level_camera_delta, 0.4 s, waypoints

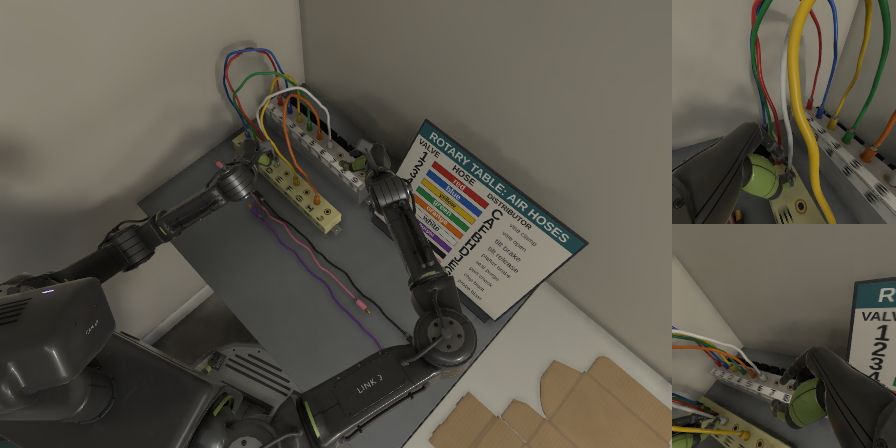R 41 842 554, -65 64 41, 62 13 78, 13, tips 15 27 124, 15 66 125, 6 44 74, -10 40 66, -21 39 60. L -158 951 632, 52 77 37, 57 1 -82, 2, tips 15 -34 124, 16 -57 126, 7 -44 74, -10 -40 66, -21 -39 60. Base. Camera 1034, 1 91 42, 100 -1 0

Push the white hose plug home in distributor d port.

R500500500501501500501t500500500i500500500m500500499r500500500l499500500 L500502500500500500498t502482495i504520494m500500497r500499498l500500498 B501500500
